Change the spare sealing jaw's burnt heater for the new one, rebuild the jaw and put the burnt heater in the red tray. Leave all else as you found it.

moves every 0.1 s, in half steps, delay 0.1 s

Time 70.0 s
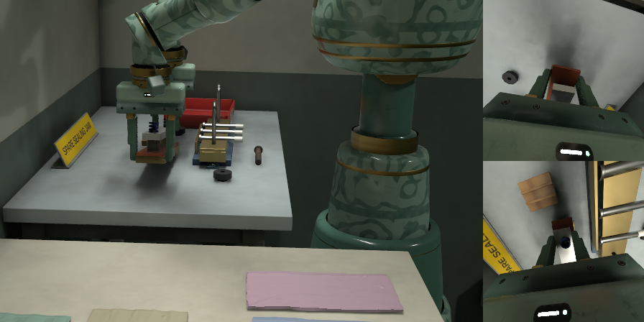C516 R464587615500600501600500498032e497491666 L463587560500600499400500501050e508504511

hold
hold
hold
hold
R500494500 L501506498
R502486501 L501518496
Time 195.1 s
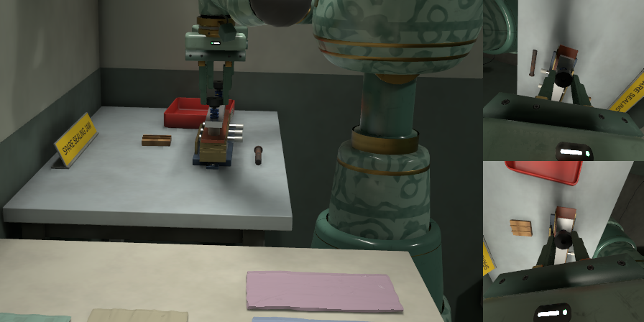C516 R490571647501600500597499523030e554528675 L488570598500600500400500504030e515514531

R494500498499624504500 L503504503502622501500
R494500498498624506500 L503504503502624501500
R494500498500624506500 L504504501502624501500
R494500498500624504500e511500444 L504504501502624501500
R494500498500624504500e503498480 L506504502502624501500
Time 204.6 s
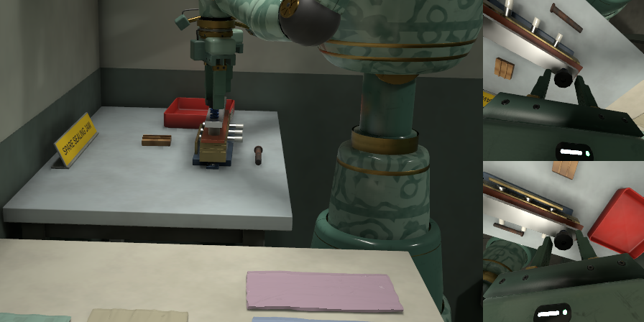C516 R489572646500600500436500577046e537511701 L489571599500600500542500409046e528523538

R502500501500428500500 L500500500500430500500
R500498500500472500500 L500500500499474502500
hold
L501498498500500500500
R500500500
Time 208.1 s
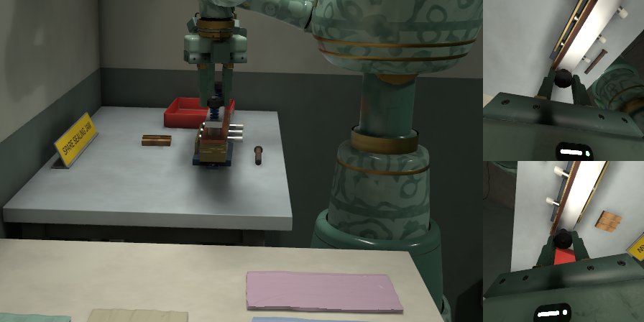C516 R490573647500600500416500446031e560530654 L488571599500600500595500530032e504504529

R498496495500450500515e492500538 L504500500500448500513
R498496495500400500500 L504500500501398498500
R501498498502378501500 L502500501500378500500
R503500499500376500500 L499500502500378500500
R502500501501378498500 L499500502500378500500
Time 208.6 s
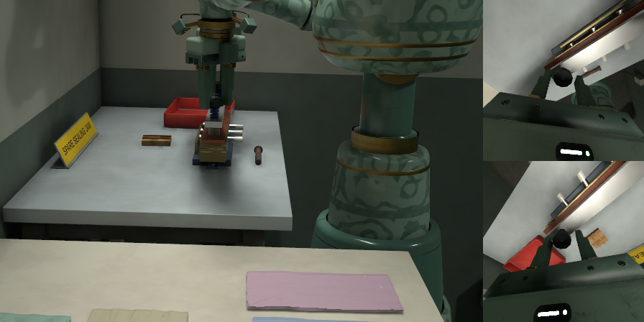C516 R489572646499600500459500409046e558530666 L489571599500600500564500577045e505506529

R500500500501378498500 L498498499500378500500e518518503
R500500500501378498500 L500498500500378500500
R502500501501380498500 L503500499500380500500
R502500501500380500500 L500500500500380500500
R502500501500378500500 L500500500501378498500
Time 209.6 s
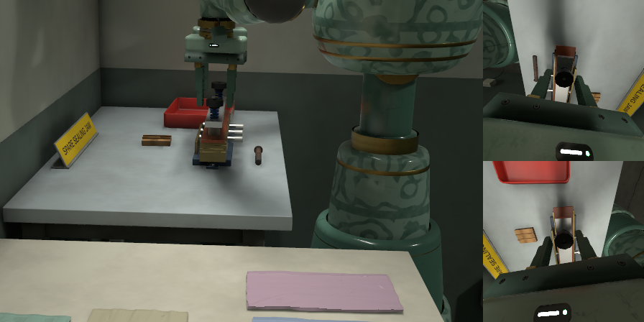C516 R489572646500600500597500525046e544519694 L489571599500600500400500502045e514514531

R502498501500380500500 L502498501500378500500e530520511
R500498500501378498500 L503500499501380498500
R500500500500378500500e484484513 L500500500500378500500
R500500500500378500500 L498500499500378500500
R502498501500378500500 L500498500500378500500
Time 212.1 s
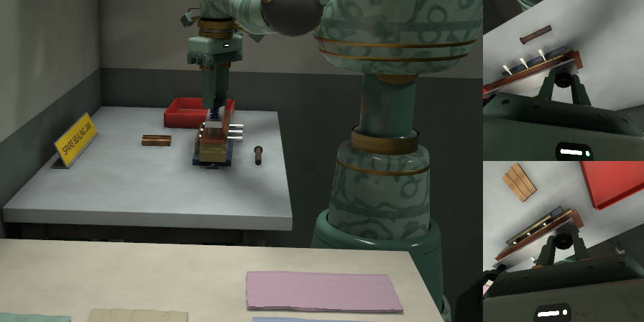C516 R490572646500600500544500590032e540515698 L489571599500600500434500425030e519518533

R498498499499622502500e521520478 L502500501500622500500
R498498499499622504500 L502500501500622500500
R498498499499622504500 L502500501499622502500
R498498499499622502500e524522471 L502500501501622503500
R498498499499622502500 L504500501501622503500
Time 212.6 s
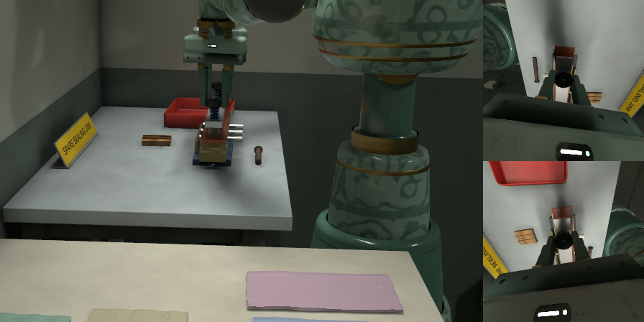C516 R490572646501600500600499499032e546520692 L488571599500600500404500527030e513513531

R498498499501622503500 L504500501501622503500
R498498499501620503500e527522457 L504500501501622503500
R498498499501622503500 L504500501501622503500
R498498499501622503500 L504500501501622503500
R498498499501622503500 L504500501502622501500
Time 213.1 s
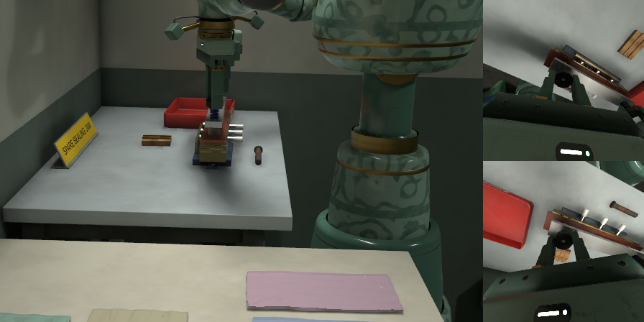C516 R489572647501600500543499410032e552526681 L488571599500600499482501598030e508508530

R496496499501622503500 L504500501502622501500
R496496499499622502500 L504500501502622501500e495494496
R496496499499622504500 L504500500502622501500
R496496499500614504500 L504500500502614501500
R497496497499572502500 L504500500502572501500
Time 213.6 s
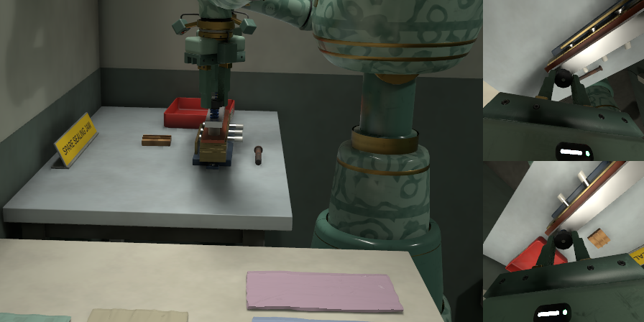C516 R490573647501600500438500422032e559530663 L488571599500600499581501559030e505505530

R497496497499526502500
R497496497499504502500 L504500500501504498500
hold
hold
R495496496499448502514 L504500500501450498515
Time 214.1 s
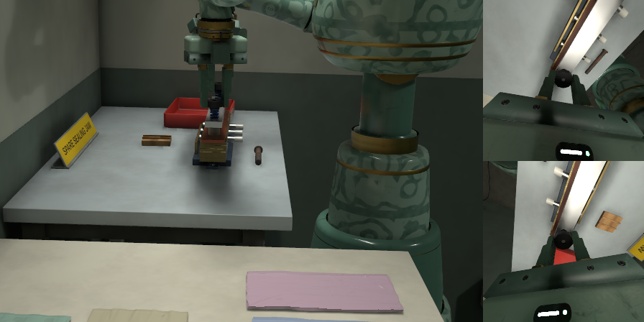C516 R490573647501600500416501446032e560530656 L488571599499600500595501530030e504504529

R497496497499398502500 L504500500501400498500
R497496497500378500500 L500500500501378498500
R500500500503378499500 L500500500500378500500
R500500500500378500500 L497498501500378500500e516518502
R503500499500378500500 L499498502500378500500
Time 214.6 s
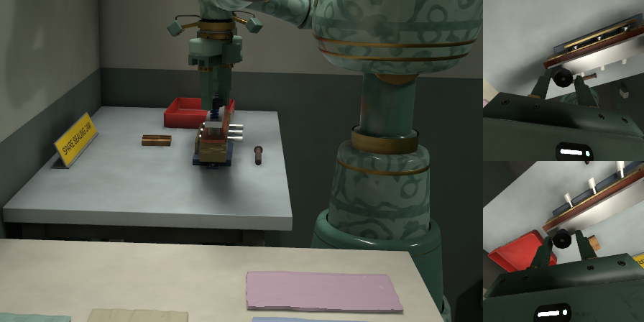C516 R489572646500600501480500402046e556529671 L489572599500600500545500589045e506506529

R503500499501378498500 L500500500500378500500
R502500501501378498500 L500500500500378500500
R502500501501380498500 L500500500501378498500
R500500500501380498500 L502500501501380498500
R500500500501378498500e477478532 L500498500500380500500
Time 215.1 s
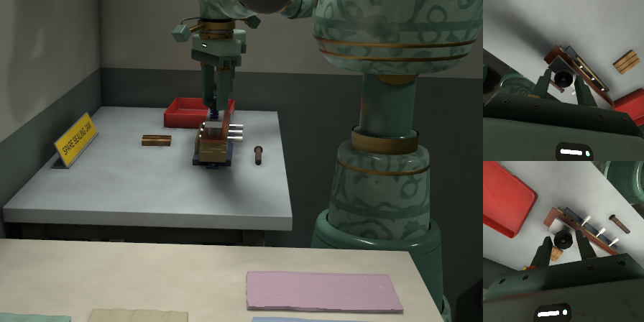C516 R489572646500600500580501440046e549523687 L489572599500600500439500579045e510510530

R500500500500378500500 L500498500498378499500
R502498501498380499500 L500498500498378499500
R502498501501378498500e481482523 L501500498500378500500e525522507
R500500500501378498500 L500500500500378500500
R501500498500378500500 L502500501501378498500
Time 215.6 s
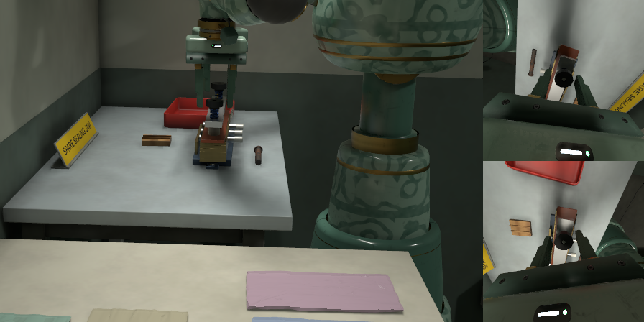C516 R489572647500600500589500546046e543517695 L489571599500600500402500480045e515514531

R502500501500380500500 L500500500500380500500
R502498501500378500500e486486514 L501500498500378500500
R500498500500378500500 L500498500500378500500
R501500498500378500500 L500498500500378500500
R499500502501380498500 L500500500500380500500
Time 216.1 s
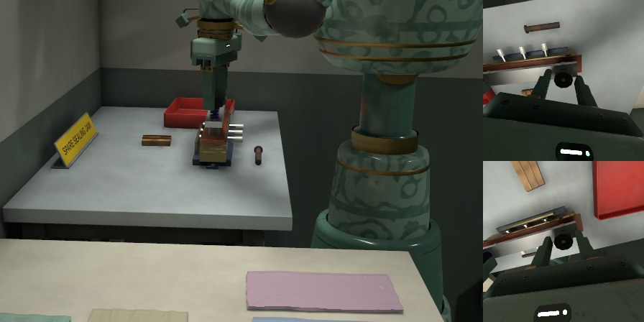C516 R489572646500600500497500600046e539513700 L489571599500600500476500403045e522520535

R500500500501380498500e488486508 L502500501500380500500
R500498500500378500500 L502500501500378500500
R502498501500386500500 L500500500500386500500
R502500501500428500500 L501500498500428500500
R500500500500474500500
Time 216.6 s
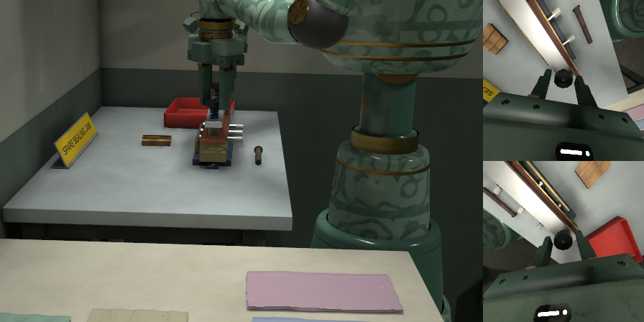C516 R489572646500600500410500543046e535508703 L489572599500600500575500434045e532524541

hold
L500498500500500500500
hold
hold
R500498500500546500476 L500500500499546502476
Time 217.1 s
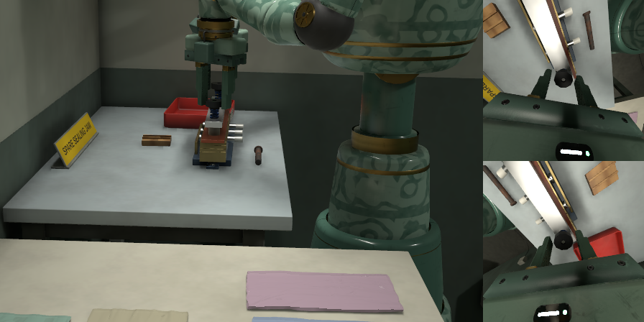C516 R489572647500600500405500533046e534508703 L489571599500600500583500444045e533525542

R501498498500592500500e512514492 L502500501499594502500
R498500499499612502500 L501500498500612500500
R498500499499612502500 L500500500500612500500
R498500499499612502500e515516489 L500500500500614500500
R498500499499612502500 L500500500500614500500
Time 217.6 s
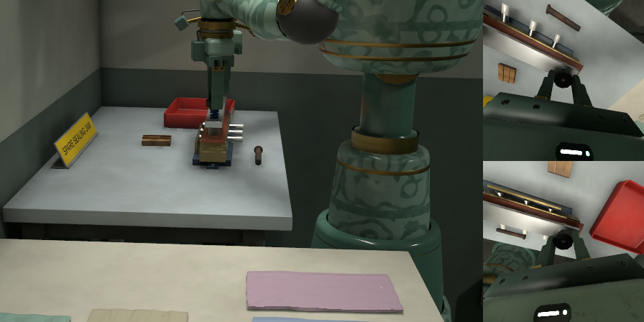C516 R490572646500600500461500592033e537511701 L489572599500600500513500401032e526522537

R498498499499614502500 L500500500500612500500
R498498499499614502500e516516485 L500500500500612500500
R498498499499614502500 L502500501500614500500
R498498499499612502500 L502500501500614500500
R498498499499612502500e518518481 L501500503499612502500
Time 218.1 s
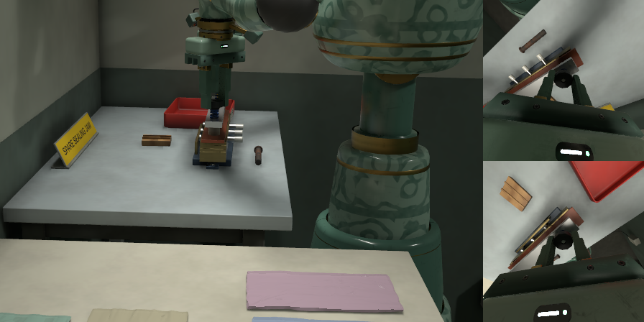C516 R490572646501600500560500580033e541515698 L489572599500600500421500439032e518517533

R498498499499612502500 L501500503499612502500
R498498499499614502500 L501500503501614503500
R498498499499614504500e522520476 L501500503501614503500
R498498499500612504500 L504500501501612503500
R498498499501612503500 L504500501501612503500
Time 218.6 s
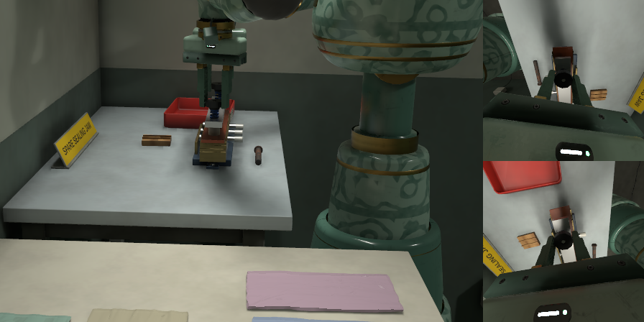C516 R490573646501600500599499489033e545519692 L488572599500600500407500537032e512512531

R498498499499614504500 L504500501501614503500
R498498499499614504500e527522463 L504500501502614501500
R498498499501612503500 L504500501502614501500
R498498499501612503500 L504500501502614501500
R498496499501614503500 L504500501502612501500
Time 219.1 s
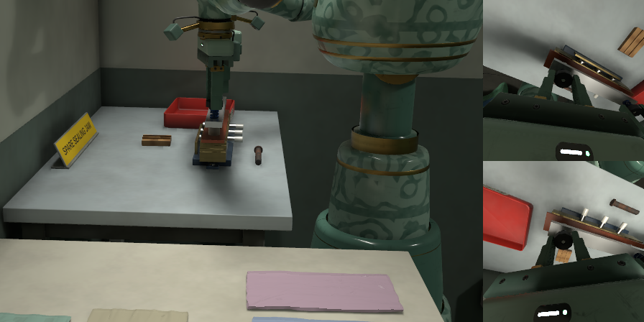C516 R490573647501600499541499409033e551525683 L488572599500600499485501599032e507508530

R498496499501606503500 L504500501502606501500e496494499
R498496499501566503500 L504500500502568501500
R499496497501526503500 L504500500500528500500
L502500501500508500500
hold
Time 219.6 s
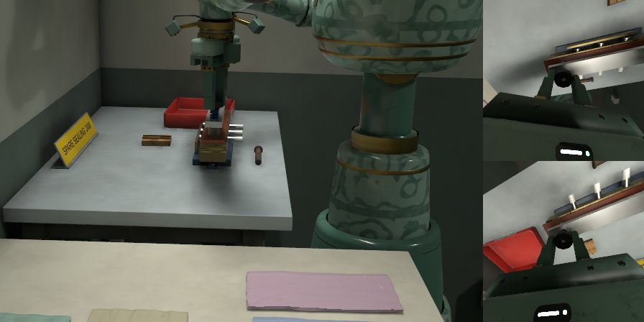C516 R489573647500600500481500402032e556528674 L489572599500600500543500590032e506506529

R501498498500508500500 L502500501
R499496497500548500500
R499496497497584501500
R501498496497564501500
R501498496499528502500
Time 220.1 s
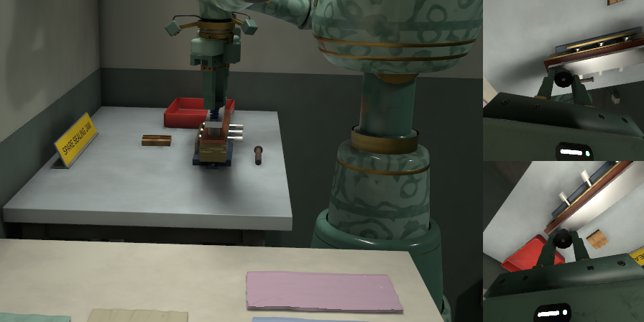C516 R489573647500600500447500416031e557529668 L489572599500600500544500590032e506506529

hold
hold
R500498496498504499520 L502500501500502500517
hold
hold
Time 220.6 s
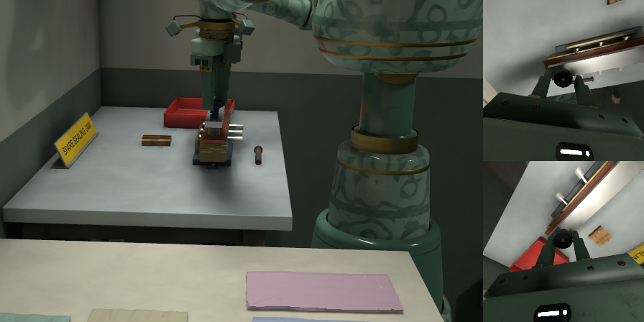C516 R489573647500600500442500418048e558530666 L489572599500600500544500590049e506506529

L500500500
L500496500
L500476500
R503494499 L501454498500492500500
R501474498500498500500 L500448494500468500500
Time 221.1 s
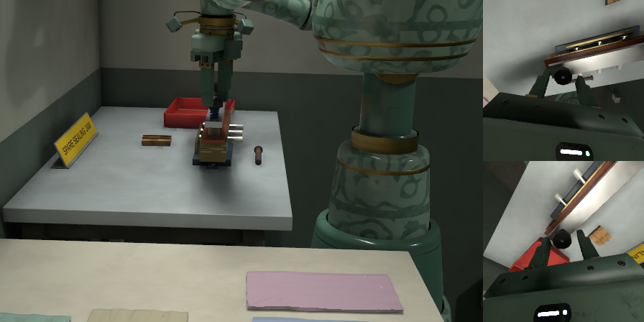C516 R489573647500600500441500419051e558530666 L489568599500600500544500590049e505506529

R502454494500494500480 L501456485500444500500
R510454478500476500500 L503472471501430498500
R522466459502456501500 L504484456501424498500
R534482434503434499500 L503494441498414499500
R544494414501418498500 L504498433498402499500
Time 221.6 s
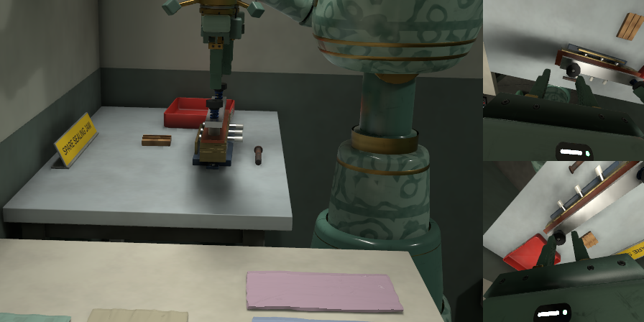C516 R492563640499600500462500408031e558530660 L489560592500600500489500599049e503502522

R550500403501412498500 L506500429501394498500e524500436
R550502402501410498500 L504500429501392498500e529500436
R550502402500410500500 L504500429498392499500e528496438
R550502403498412499500 L503500430498394499500
R545508416499420497500 L505500438498406499500
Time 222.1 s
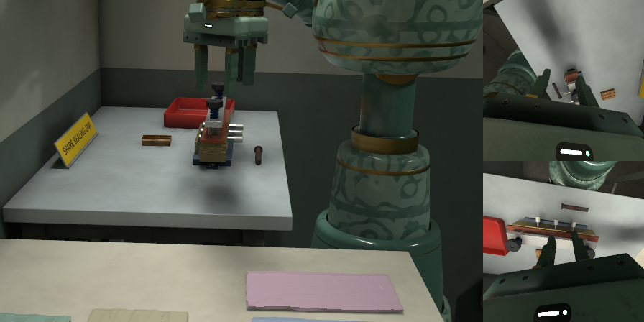C516 R504563615499600500541501409031e558530659 L490560573500600500411500546049e509501505

R534518434501430498500 L505500448500422500500
R521542461501436498500 L503500471500454500500
R508566484499434497500
R501590496498426499500
R499600502498420499500
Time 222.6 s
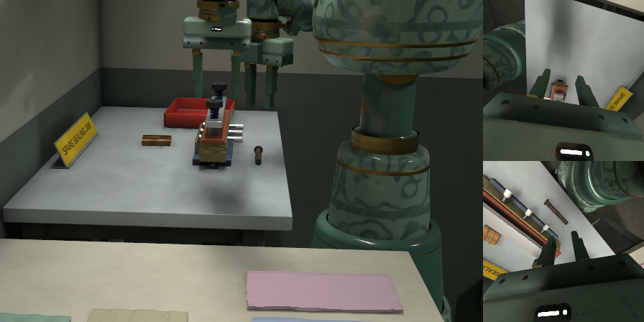C516 R511573602500600501588500453031e549529662 L490560564500600500400500502049e514499496

R499588504498430499500 L501498498
R499564504498448499500
R499534502498470499500
R497512501
hold
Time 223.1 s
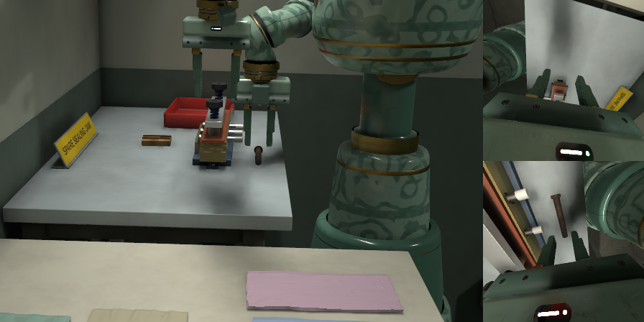C516 R511590602501600500600499499031e540526668 L490560564500600500400500502049e514499496

hold
R502510501499504502500
R504522501501506503500
R504530501
R502532501
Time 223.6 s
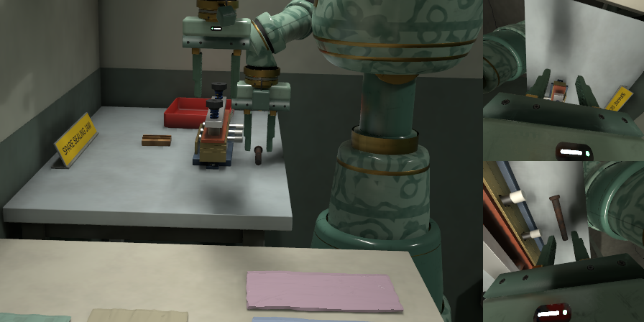C516 R511594602500600500600500496031e540526668 L490560564500600500400500502049e514499496

R500528500
R500520500
R500510500
hold
hold
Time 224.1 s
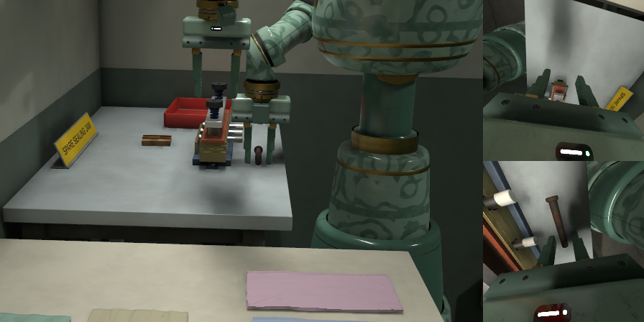C516 R511599602500600500600500496031e540526666 L490560564500600500400500502049e514499496

R500500500500500500470
hold
hold
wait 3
R501478503
R502460507
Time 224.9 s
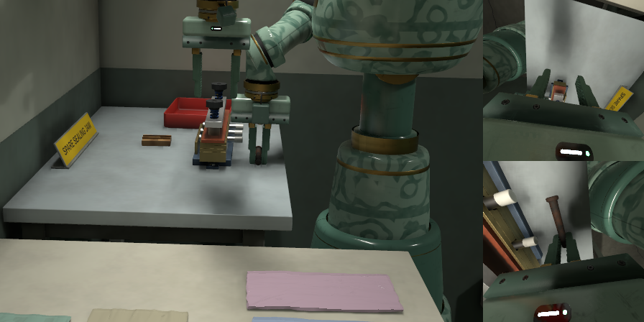C516 R511600602500600500600500496011e540526666 L490560564500600500400500502049e514499496

R500452522500508500500
R499452536500520500500
R501466560500544500500
R502482580498570499500
R500492596500590500500
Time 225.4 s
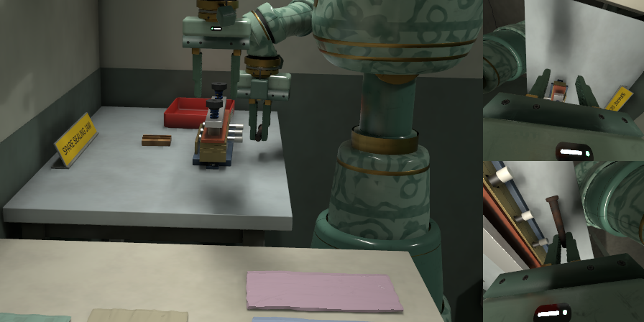C516 R511589610499600500598501480011e544526675 L490560564500600500400500502049e514499496

R498498606500598500500
R499500609500600500500
R499500609500602500500
R499500609500602500500
R495500607500600500500e545474549
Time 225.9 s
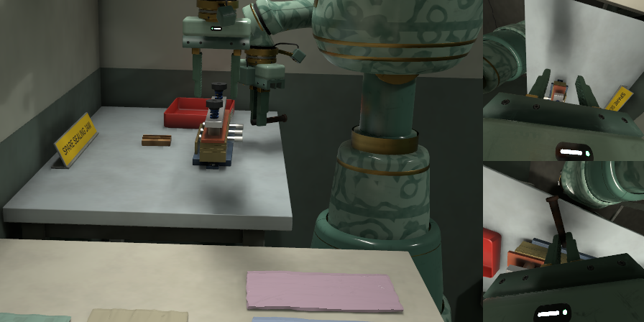C516 R511588638500600499546500411011e560523691 L490560564500600500400500502049e514499496

R486500604500600500500
R472500601500600500500
R457500595502600501500
R442498589502600501500 L500500500
R435498586500600500500
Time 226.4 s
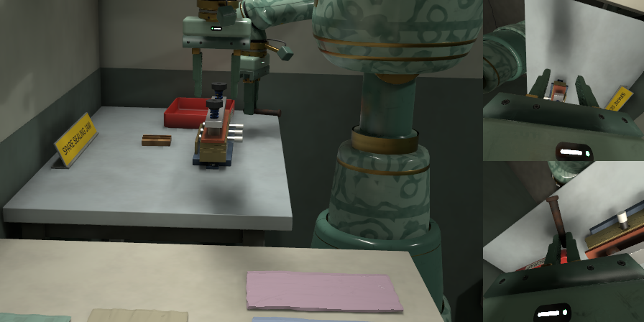C516 R506588665500600500456500410011e568518699 L490560564500600500400500502049e514499496

R433498586499600502500
R431498585501602503500
R434496582501598503500
R447498565500580500500
R461498547500556500500
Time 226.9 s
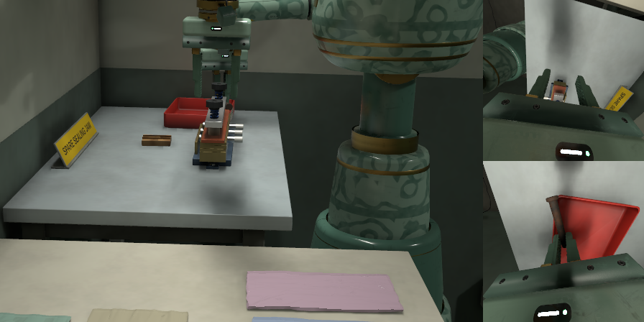C516 R489588689500600499402500482011e560520696 L490560564500600500400500502049e514499496

R477498526502530501500
hold
hold
hold
R500518500
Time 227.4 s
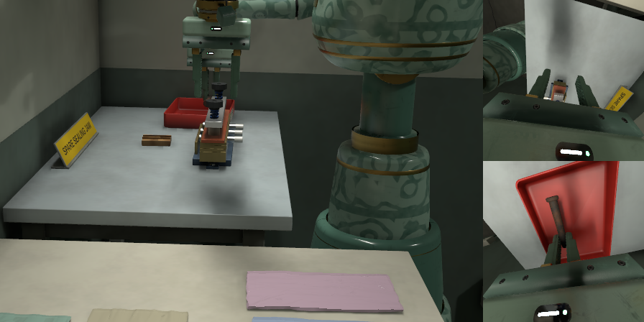C516 R483588695500600500400500509011e555520694 L490560564500600500400500502049e514499496

R500536500
R500540500
R500534500
R500526500
R500520500502500501519
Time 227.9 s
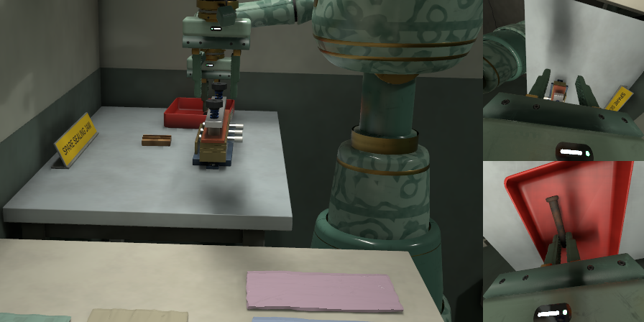C516 R483596695500600500400500509011e553521692 L490560564500600500400500502049e514499496

R500510500
hold
hold
hold
hold
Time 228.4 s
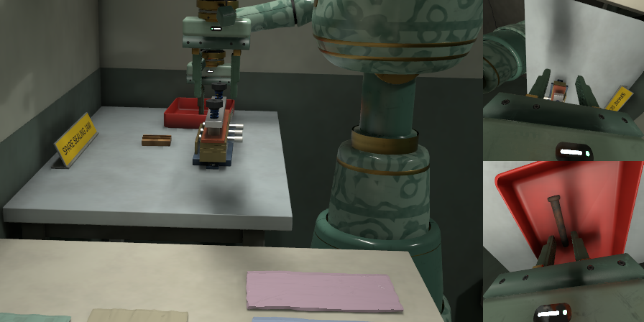C516 R483598695500600501400500509030e552521692 L490560564500600500400500502049e514499496

R501480498
R501460498
R503444499
R505436498
R510436495498500499500
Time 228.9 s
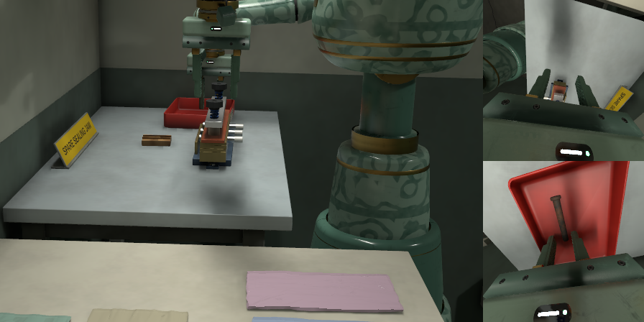C516 R483591695500600501400499509030e554521693 L490560564500600500400500502049e514499496

R517442494
R523446491
R530450488e527490519
R538454485
R544456480
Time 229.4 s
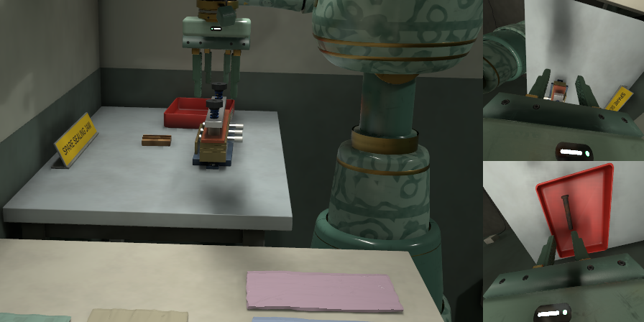C516 R488576693499600500400499508030e561519697 L490560564500600500400500502049e514499496

R546460479
R543464482
R528478489
hold
hold
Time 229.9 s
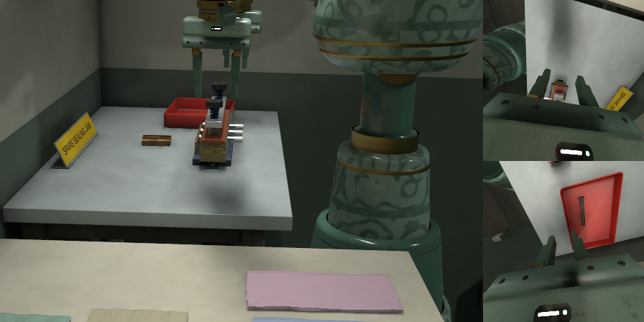C516 R498566689499600500400499508030e569517701 L490560564500600500400500502049e514499496

hold
hold
hold
hold
hold
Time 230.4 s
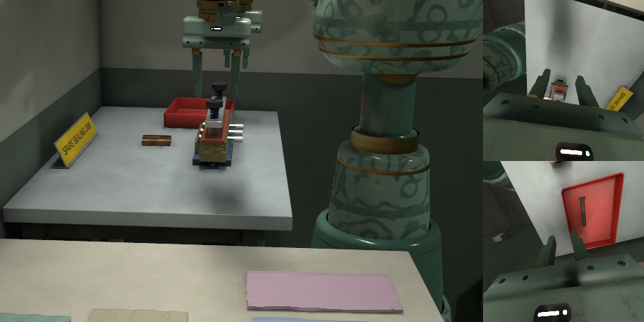C516 R498566689500600500400500508030e569517701 L490560564500600500400500502049e514499496

hold
hold
hold
hold
hold
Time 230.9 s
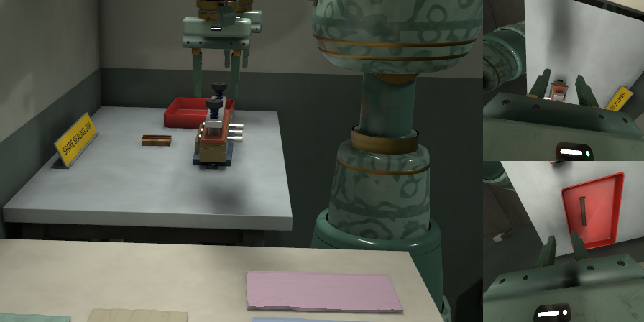C516 R498566689500600500400500509030e569517701 L490560564500600500400500502049e514499496

done
